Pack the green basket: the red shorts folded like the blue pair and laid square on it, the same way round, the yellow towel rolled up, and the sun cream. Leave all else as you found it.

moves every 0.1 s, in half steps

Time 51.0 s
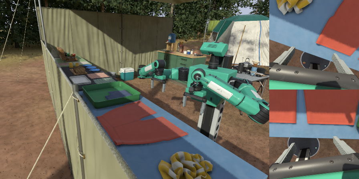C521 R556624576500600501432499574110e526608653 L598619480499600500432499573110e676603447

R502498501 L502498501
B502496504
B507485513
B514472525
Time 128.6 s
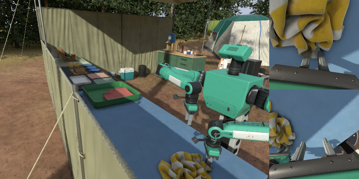C521 R589635469500600501506499600050e562577557 L608672423499600499519501598015e694598391

L502504501
hold
hold
L502504501501500498494
hold
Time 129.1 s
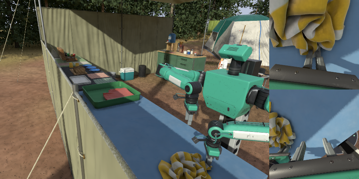C521 R589635469500600501506499600050e562577557 L608672423500600500519500598010e694598391

hold
L502504504
L502504504500500500497
hold
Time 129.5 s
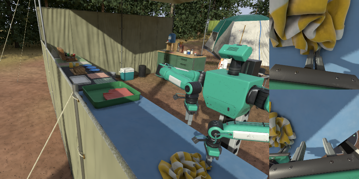C521 R589635469500600501506499600050e562577557 L608672423500600500519500598005e694598391

hold
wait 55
R501502498500502500503 L512494501
R504506493500504500494 L523484498
R509510487499506502500 L534478496
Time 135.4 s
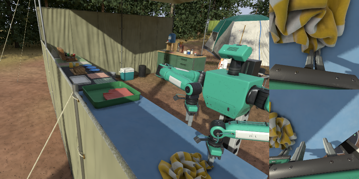C521 R590637467500600501508499600044e562577556 L611670423500600500519500598005e696598391

R509514482497506501490 L545476494
R509518479498508499500 L552480494
R508520477500508500500 L554488495498502499500
R508520474500508500500 L557494495498504499500
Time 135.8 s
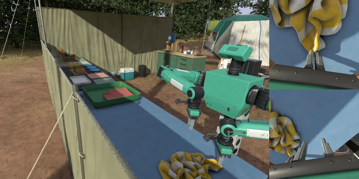C521 R592641462500600500514500599042e564579551 L622667421500600499520501598005e707597389

R508520474500506500496 L557496495501504498500e553498497
R508520474499506502500 L557494497501504498500e552498498
R509520472499506502500 L554494498500504500500e552498501
R507520471498506499500 L557496497500506500500
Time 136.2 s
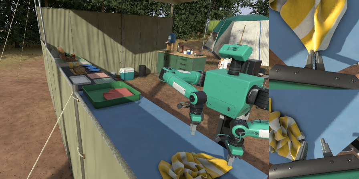C521 R593646455500600500519500598038e567582545 L634666419500600500523500597005e720596389

R507520471498506499500 L557496497500506500500
R507520471500506500500 L555496496500506500500
R507522471500506500503 L554498498501508498500
R504516476 L543498500
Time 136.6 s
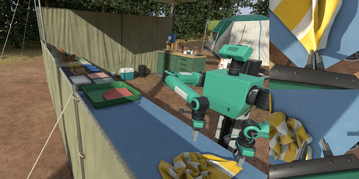C521 R594651448500600501523499597041e570586538 L646666418500600500528500596005e733598390

R504510483499502502497 L529498503498504499500
L513498502
hold
hold
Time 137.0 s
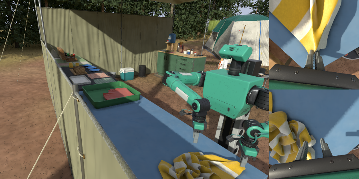C521 R595652447500600500523500597036e572587536 L649666418500600499529500596005e737598391

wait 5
L502496501
hold
L502498501
hold
hold
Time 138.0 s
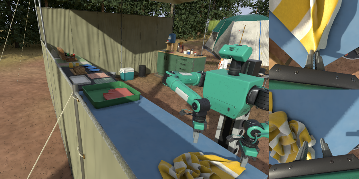C521 R595651447500600500523500597036e571587536 L649666418500600499529500596005e737598391

R502500501
R506506499500492500500
R512512496500484500503
R517522492498476499500
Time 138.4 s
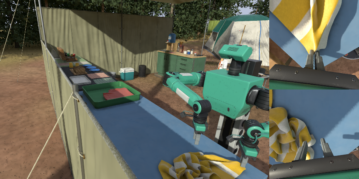C521 R596654446500600500515500599039e572588535 L649666418500600499529500596005e737598391

R521530490498470499495
R521538490500468500500
R519546489499472502500
R517554489499480502500
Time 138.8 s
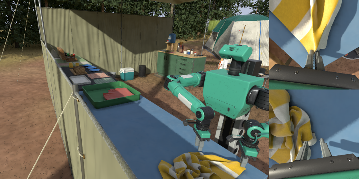C521 R601663443500600500494500600034e574593531 L649666418500600499529500596005e737598391

R512556493500488500500
R505546496498494499500
R503532499
R502518501
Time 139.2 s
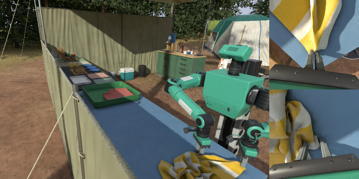C521 R602672441500600499489501599034e575599529 L649666418500600499529501596005e737598391

R501510503
R501506503
hold
R501504503
hold
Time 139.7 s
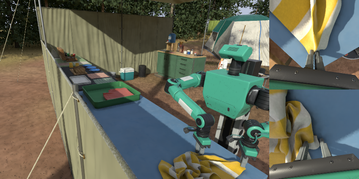C521 R602672441500600499489501599034e575599529 L649666418500600499529500596005e737598391

hold
R501504503503500499495
hold
hold
R501504506
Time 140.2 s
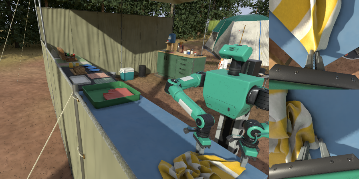C521 R602672441501600499489501599029e576599529 L649666418500600499529500596005e737598391

R501504506500500500494
hold
R501502506502500501495
hold
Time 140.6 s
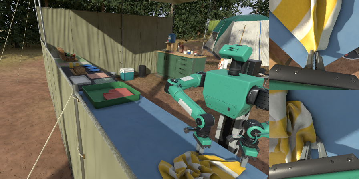C521 R602672441500600499489501599019e575599529 L649666418500600499529500596005e737598391

R501504503502500501494
hold
R499504504501502498495
hold
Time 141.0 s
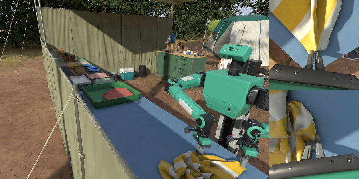C521 R602672441500600499489501599011e576599529 L649666418500600499529500596005e737598391

R499502504500500500496
hold
R501504506
hold
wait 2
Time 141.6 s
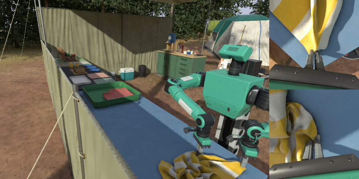C521 R602672441500600499489501599007e575599529 L649666418500600499529500596005e737598391

hold
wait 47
R499490512503508499500 L498486503500504500500
R497472522503516499500 L495474504502508501500
R495454533502524501500 L491460503502510501500
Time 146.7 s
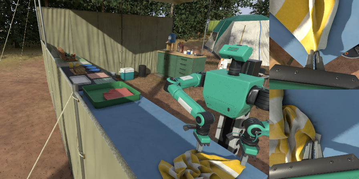C521 R601668444500600500497500600006e574598531 L648662418500600500533500595005e737598391

R496440538502530501500 L488452507500512500500
R496434543503532499500 L486448510500516500500
R494432544501532498500 L484446509500518500500e481480497
R492434545500532500500 L483444511500516500500e475478498
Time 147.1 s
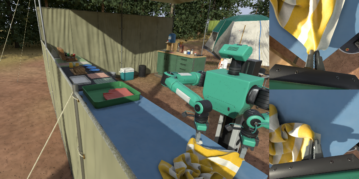C521 R600654453500600500521500598006e569588538 L645651419500600500544500590005e734595391

R489436545500530500500 L481444514500516500500e472474498
R489438545500530500500 L480444516500518500500e472478498
R489434545503530499500 L476442518500518500500
R488436547503528499500 L475442519500518500500
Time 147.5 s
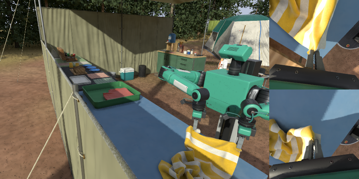C521 R598640462500600501543499590006e566580547 L640639422500600500555500584005e728590390

R486436546500528500500 L473442523500516500500
R485438548500528500500 L472444524500516500500
R484440549500526500500 L471444526500518500500
R485440548501526498500 L469442528500518500500
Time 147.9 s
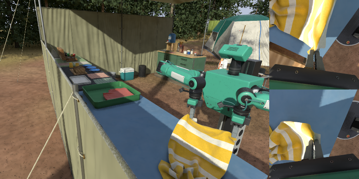C521 R594627472500600500560500580006e563572558 L634627427500600500566500576005e720584390

R484440549503526499500e496460545 L467442531500518500500
R482440548500526500500e497462548 L466440533500518500500
R482442548500524500500 L467442535500520500500
R481442550500522500500 L463442538500520500500
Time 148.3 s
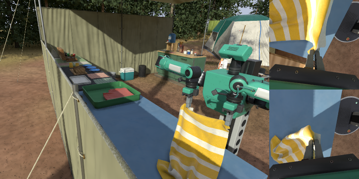C521 R590614482501600500574499567006e562564569 L626614434500600501576500565005e709578392

R479444549500522500500 L461442537500518500500e444464515
R478446550502522501500 L461442537500518500500e447462518
R478448548502520501500 L464446536500518500500
R484460538500514500500 L472458532499514502500
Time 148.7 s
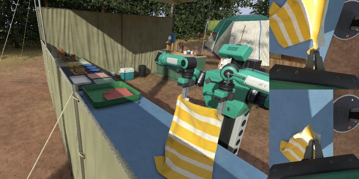C521 R586603492500600500584500554006e562558580 L618603441501600500584499554005e697570396

R489472527500510500500 L480470523499510502500
R496486514 L491484511
hold
hold
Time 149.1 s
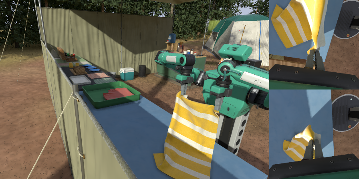C521 R585601495501600500585499552006e562557584 L616600443500600500586500552005e694568397

hold
hold
hold
R502498501
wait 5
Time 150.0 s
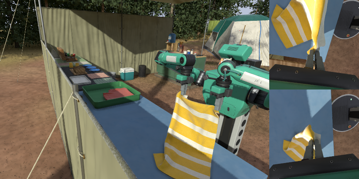C521 R585601495500600500585499552006e562557583 L616600443500600500585500552005e694568397

R499482509498500503500 L500482507498500503500
R496464517494500508500 L498464513494500508500
R496444528491502513500 L499444519492500512500
R495432533490502515500 L501434524490500515500e502464516
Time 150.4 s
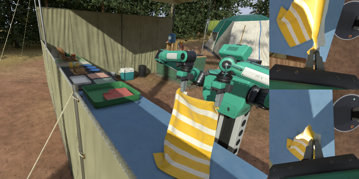C521 R584594497495600497585506552006e563554588 L615594445495600497585506552005e693565399

R496426535489500517500e518464541 L501426527491500518500e502458518
R497426537491500518500 L503428528489502517500e501462517
R498426535491500518500 L504430527490502515500e499464519
R500428536492500516500 L504430529492500516500e508452524
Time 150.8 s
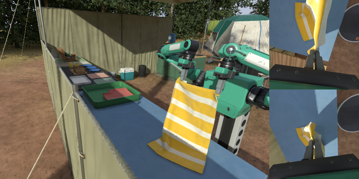C521 R583578505482598489584521551005e567546597 L616578451482598489584521550005e694555403

R503428538490500515500 L506428531492500516500e519442529
R505428539489500517500 L509426533489500517500e514448529
R508430542491500518500 L513428535489500517500e508458527
R509430540492500516500 L513430535490500515500
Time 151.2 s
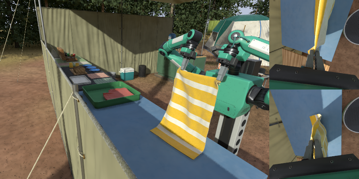C521 R584563513471594481580535548006e572541606 L617563458471594482581534548005e698544409

R511432541492500516500e527474539 L514432536490500515500e512458529
R513434542492502516500e540464548 L516432537490500515500e525448538
R516432544492502516500e541468547 L519430539492500516500e527450539
R519434544491500513500e529480539 L522434539493500514500e517462533
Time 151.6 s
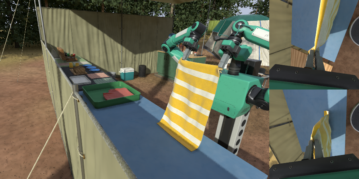C521 R586548522460588475576547545006e580534616 L620548466460588476576547545005e702534417

R514450533493500510500 L518450531493500510500
R509468523497500508500 L510466521496500507500
R504482512 L506484509498500503500
L504494501
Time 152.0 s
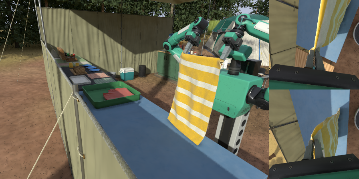C521 R588540527455585472573553544006e583532620 L622540471455585473573552544005e704529421

hold
hold
hold
hold
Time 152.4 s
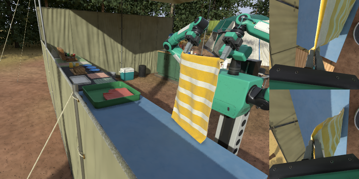C521 R588540527455585472573553544006e583532620 L623540471455585473573553544005e704529421

hold
hold
hold
hold
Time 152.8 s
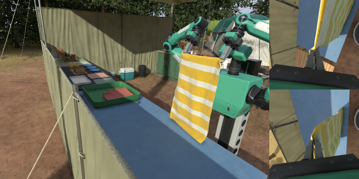C521 R588540527455585472573553544006e583532620 L623540471455585473573553544005e704529421

hold
hold
hold
hold
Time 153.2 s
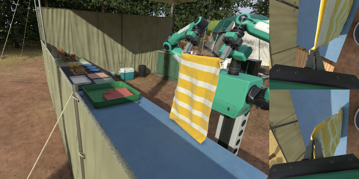C521 R588540527455585472573553544006e583532620 L623540471455585473573553544005e704529421

hold
hold
hold
hold
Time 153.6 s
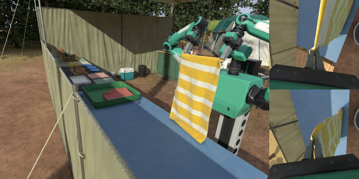C521 R588540527455585472573553544006e583532620 L623540471455585473573553544005e704529421

hold
hold
hold
hold
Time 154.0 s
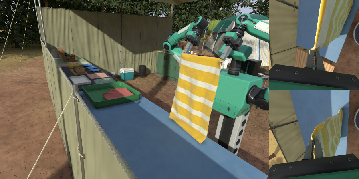C521 R588540527455585472573553544006e583532620 L623540471455585473573553544005e704529421

hold
hold
hold
hold
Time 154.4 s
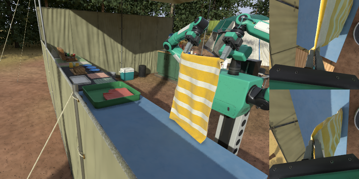C521 R588540527455585472573553544006e583532620 L623540471455585473573553544005e704529421

hold
hold
hold
hold
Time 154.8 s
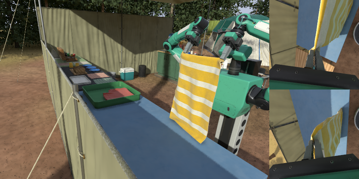C521 R588540527455585472573553544006e583532620 L623540471455585473573553544005e704529421

hold
hold
R514484507498502503500 L516484506498498503500
R528466516496502507500 L529468514496498507500
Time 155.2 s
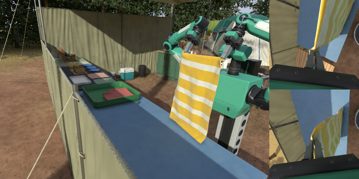C521 R590538528454584472572554543006e583532620 L624538471454584472572554544005e704529421

R550456529495500511500 L550458529494500508500
R567462540495500511500 L567462537494500508500e537480517
R574488544 L573488542497498505500e542486513
R570520542 L570520542e535496504
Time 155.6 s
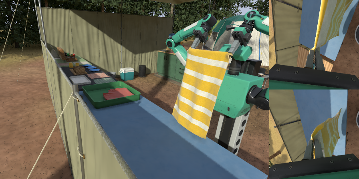C521 R604533536449580469569559541006e589528624 L638533480449581469569559542005e712525425

R548552529504502498500 L548552529502500497500e520508492
R523576516506502494500e491514518 L524576514504500493500e506516480
R505590503509500487500e479522510 L506592502508500488500e492522473
R497594501509500482500e470526502 L497596498509500482500e483526472
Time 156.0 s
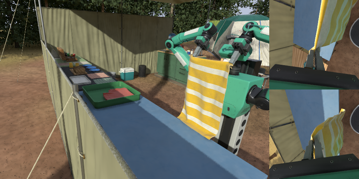C521 R608550538454585473572553544006e588531628 L642550482454584472572554544005e714527422

R494596498511500481500e466530497 L493596496511500481500e477528470
R491594496512500482500e464532493 L492594494512500482500e474532471
R485592490511500483500e465532488 L487592491511500483500e471534471
R478588486510500485500e463534487 L479590484510500485500e468534472
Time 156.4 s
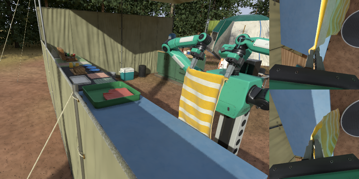C521 R605570537465591479578540547005e581537627 L639570481465591479578541548005e709533416

R469584482509500487500e462536484 L468586479509500487500e466538472
R462580477508500488500e462538482 L462580474506500487500e463538473
R456576473507502490500e463538480 L457574471505500489500e462540474
R452572471504502491500e464538478 L453572469507500490500e463540476
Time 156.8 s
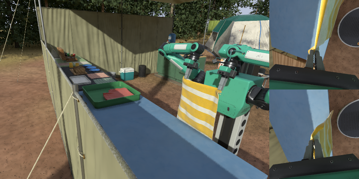C521 R596587531473595484582531549005e573545623 L630587475474595483581531550005e701541410

R451570469503500492500e466540479 L452572468506500492500
R451568469503500495500e470538477 L452570468503500495500
R449568468502500497500e471538476 L450572467502500497500
R447568467501500498500e472538477 L448572466
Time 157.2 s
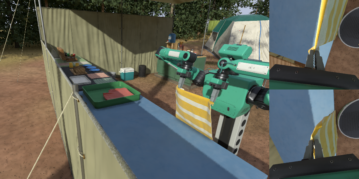C521 R585602524477596486583527550005e567553619 L619602468477596486582526550005e694549406

R447570467e474538478 L447570467
R449570468500500500500e475538476 L450570467
R448568470e476538474 L450570467
R447568467e478536476 L448568466
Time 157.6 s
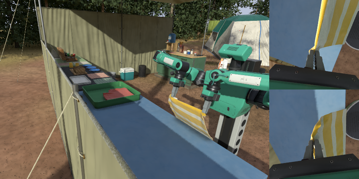C521 R573617517478597487583526550005e561560614 L607617461477596486582526550005e687557404

R446568466 L447568464
R446564466 L447566464
R443562467 L445566463498500499500
R440562464 L443564462
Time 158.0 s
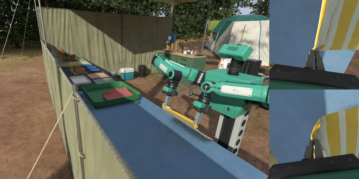C521 R561631510478597487583526550006e557568609 L595631454478597486582526550005e680565403

R438560463 L441562463e466534501
R437558461 L440558460e462532506
R436554459498500503500 L437554458499500502500e462536506
R436550459497500505500e491526460 L435552457497500505500e462538506
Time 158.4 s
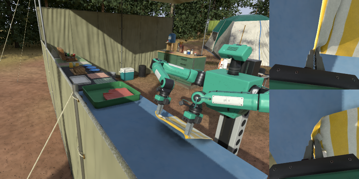C521 R547643501477596486582527550006e554575601 L581643445477596486582527550005e672572404

R433548460496500507500 L435550457496500507500e463536509
R430546458494500508500 L433548456494500508500e462536510
R428544457493502510500 L431546456493500510500e463536512
R428542457495500511500 L430542453493500510500e465536513
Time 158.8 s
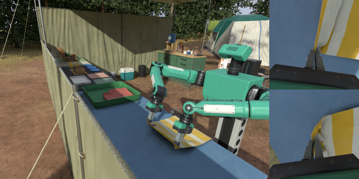C521 R532653492472594483581533548006e553581593 L565653436472594482581533549005e665579406

R426540456494500513500 L430540453492500512500e463536516
R428534457491500513500 L430536453492500512500e462538518
R442526464492500512500 L443528462493500510500e467530517
R461516476496500509500 L462518474494500508500
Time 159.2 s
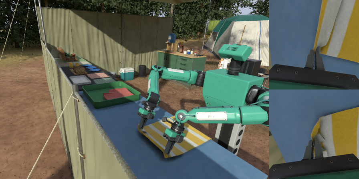C521 R518660483465591479578541547006e552587585 L551659427465591479578541548005e657585409

R481508489 L484508487
L498504496
hold
L503500499
